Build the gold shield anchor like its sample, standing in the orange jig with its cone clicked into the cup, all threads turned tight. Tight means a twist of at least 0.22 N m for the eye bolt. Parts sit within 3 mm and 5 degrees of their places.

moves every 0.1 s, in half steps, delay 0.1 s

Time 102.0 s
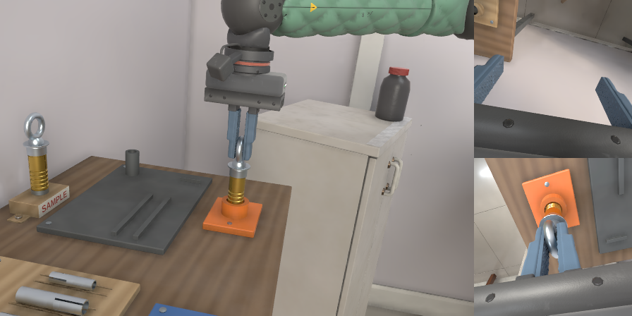C519 R505553398500600500403500525011e616488457 L417521246500600500485500401110e491479144

hold
hold
hold
R504496501500504500534
hold
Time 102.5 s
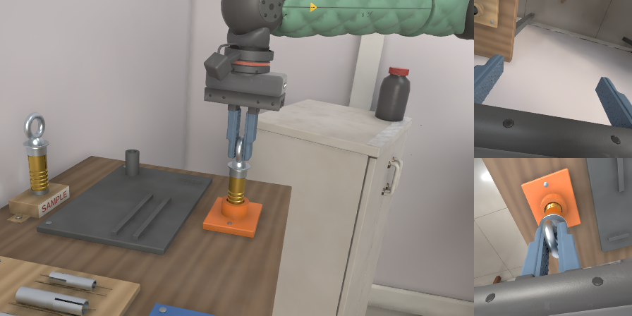C519 R505553398500600500404500527012e617488457 L417521246500600500485500401110e491479144

hold
hold
R501492496
R499486494502498500500
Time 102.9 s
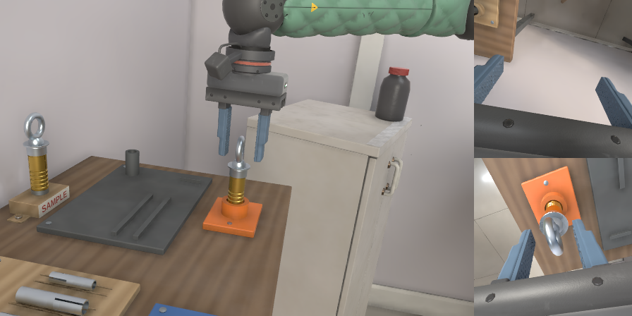C519 R505553399500600500404500528046e617488457 L417521247500600500485500401110e491480144

R499472494500496500500
R501456496
R515438497
R539422492
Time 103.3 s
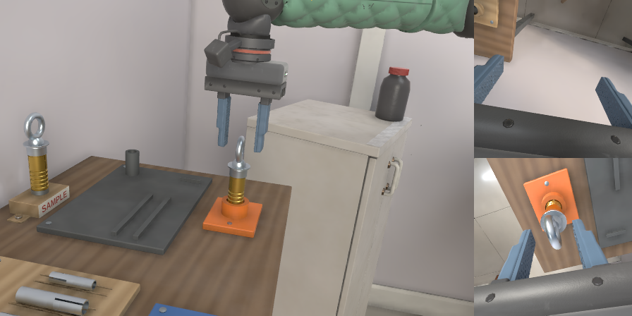C519 R505548398501600500404501527046e617487457 L417521246500600500485500401110e491480144

R560424488
R570444486
R562464489
R545484491
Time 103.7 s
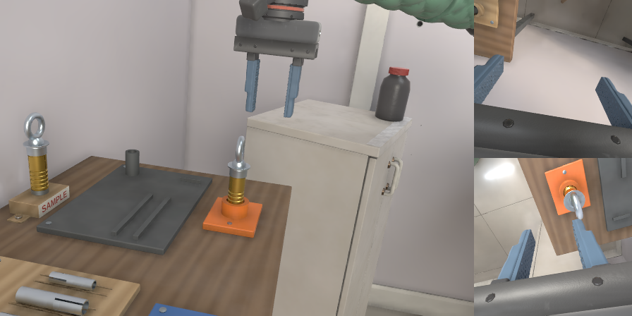C519 R514535397500600500404500527046e626487458 L418521246500600500485500401110e491479144

R524498495
R509500496
hold
R503496497502500500500
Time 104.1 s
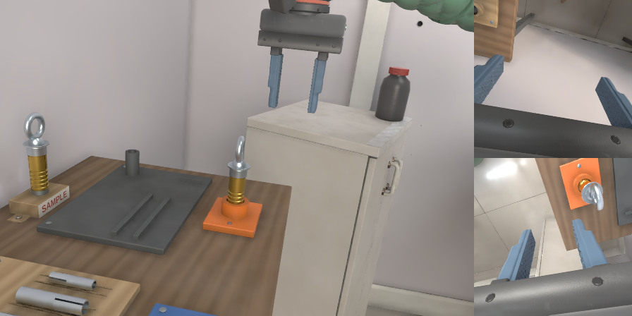C519 R522532395500600500404500527046e631488458 L417521246500600500485500401110e491480144

hold
hold
hold
hold
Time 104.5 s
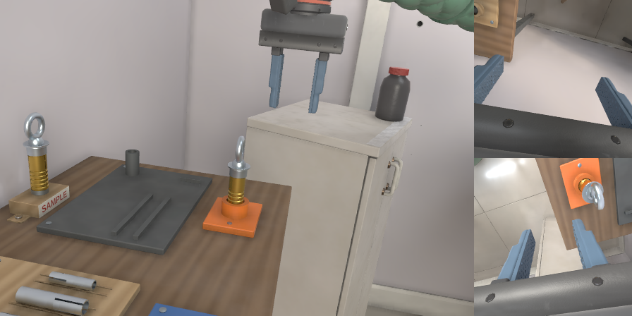C519 R522532395500600501404500527046e631488458 L417521246500600500485500401110e491480144

hold
hold
hold
hold
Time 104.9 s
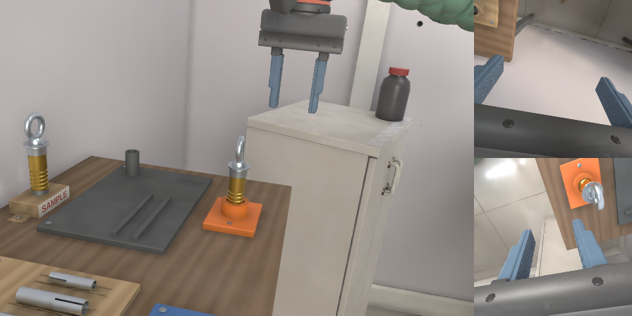C519 R522532395500600501404500527046e631488458 L417521246500600500485500401110e491480144

hold
hold
hold
hold
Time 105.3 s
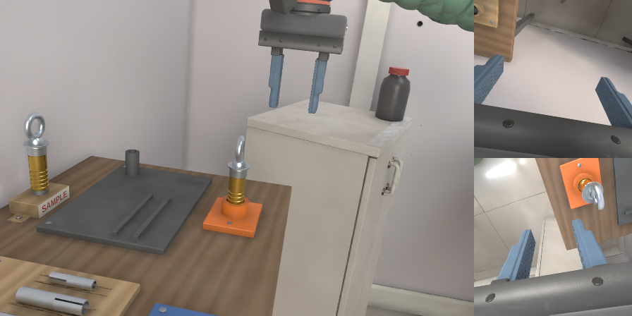C519 R522532395500600501404500527046e631488458 L417521246500600500485500401110e491480144

done
